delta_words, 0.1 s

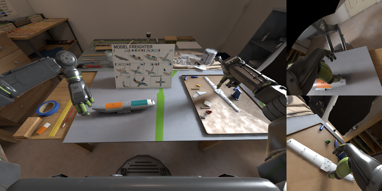R 557 462 479, 3 100 0, 98 -2 19, 64, tips 15 7 125, 24 86 125, 6 86 125, -10 40 66, -21 39 60. L -286 400 263, -1 100 -1, -43 0 90, 55, tips 15 -11 124, 23 -82 125, 6 -82 125, -10 -41 66, -22 -39 60. Base. Head 0 49. Camera 535, 0 76 65, 100 0 0

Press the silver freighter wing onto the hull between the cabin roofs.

R left 1 down 4 open 1t500500500i500500500r500500500l500500500 L right 0 tipaway 0 open 1t500501500i500500500m500499500r500500500l501500499 B500500500
